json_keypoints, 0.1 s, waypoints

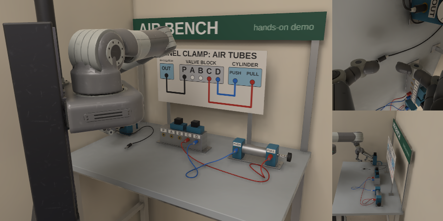R 197 551 92, 43 7 -90, 81 41 42, 30, tips 0 -28 158, 30 122 159, 0 26 160, -30 125 156. Base. Camera -45 -841 577, 32 91 -28, 94 -34 -3
{"arm": {"points": [146.1, 543.4, 200.3, 177.2, 541.1, 81.8, 217.6, 561.6, 102.5], "thumb": [0.0, -27.6, 157.5], "index": [30.3, 122.0, 159.4], "middle": [0.0, 25.6, 159.7], "ring": [-30.3, 125.2, 156.5]}, "base": [0.0, 0.0, 0.000]}

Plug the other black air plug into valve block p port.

{"arm": {"points": [156.2, 549.4, 200.4, 180.1, 541.1, 80.5, 224.7, 553.6, 98.9], "thumb": [0.0, -28.3, 157.6], "index": [30.3, 125.8, 155.6], "middle": [0.0, 25.6, 159.6], "ring": [-30.3, 125.8, 155.5]}, "base": [-0.2, 0.0, -0.001]}
